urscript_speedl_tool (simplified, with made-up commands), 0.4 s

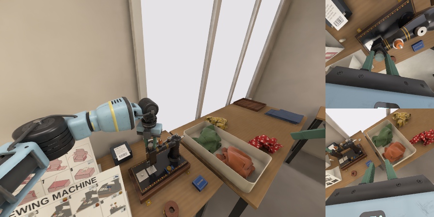R 415 215 253, -16 73 66, 97 1 23, 30. L -61 410 408, 0 100 0, 98 0 -20, 32. Base. Camera 1464, 0 45 89, 100 0 0

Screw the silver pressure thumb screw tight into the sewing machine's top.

right: speedl(in_tool([0.000, 0.000, 0.000, 0.00, 0.00, 0.00]), a=5)
right: rq_move(186)
left: speedl(in_tool([0.000, 0.000, 0.000, 0.01, 0.00, -2.05]), a=5)
left: rq_move(182)
set_base([0.000, 0.000, 0.000])
